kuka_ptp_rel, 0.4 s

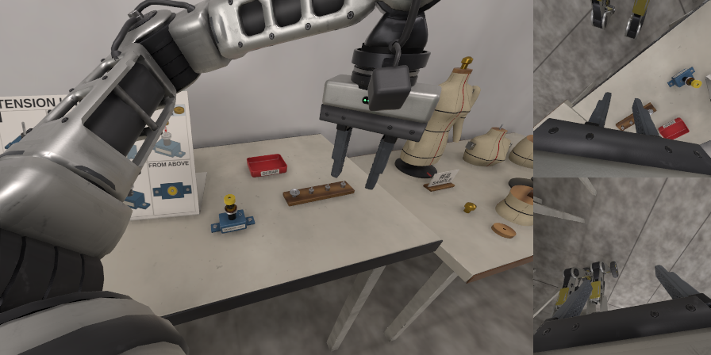R joints 8 101 8 125 108 -96 36, 303 -359 147, 0 0 -100, 0 -100 0, 110. L joints 113 34 -84 104 -67 102 -104, 383 109 221, 0 0 -100, -4 100 0, 38. Torso joints 354. Base. Head 38 36. Camera 109 54 393, 64 50 -58, 61 -79 0

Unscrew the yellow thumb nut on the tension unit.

R: PTP_REL {A1 0.07, A2 -0.10, A3 -0.10, A4 0.05, A5 -0.11, A6 -0.01, A7 0.03}
L: PTP_REL {A1 -1.60, A2 17.90, A3 -1.38, A4 10.85, A5 -2.34, A6 0.26, A7 -5.91}
